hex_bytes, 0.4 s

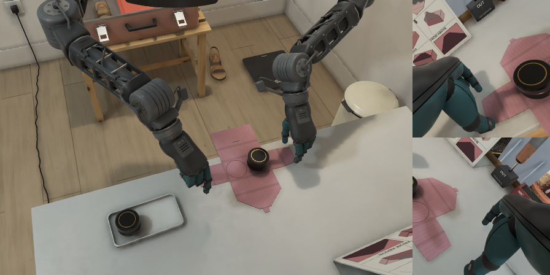R -20 801 493, 0 100 -1, 69 -1 -72, 53, tips 15 0 125, 15 93 126, 6 43 74, -10 40 66. L 238 851 612, 0 100 -1, -32 1 95, 34, tips 15 -13 125, 15 -81 125, 6 -43 74, -10 -40 66. Base. Camera 1723, 1 80 61, 100 -1 0

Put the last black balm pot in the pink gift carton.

3B47047F67F9804A4C71B800800800800800800800800800800800800800800800800800800A61800800800800800800800800800800800800800800800
